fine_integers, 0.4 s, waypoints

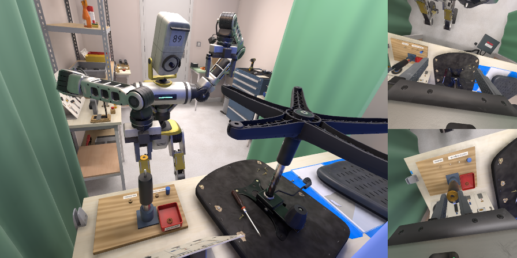R 484 -159 306, 0 0 -100, 1 100 0, 27. L 261 211 533, 0 0 -100, 0 100 0, 110. Base. Camera 1002 -207 707, -80 35 -49, 35 93 9
48407,-15926,30649,-130,-31372,-55,2664,26108,21084,53321,1,31410,-4,11000,0,0,0

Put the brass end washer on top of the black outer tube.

52125,-16182,29678,-135,-31428,37,20,26035,21139,53285,3,31412,-11,11000,-15,2,-1
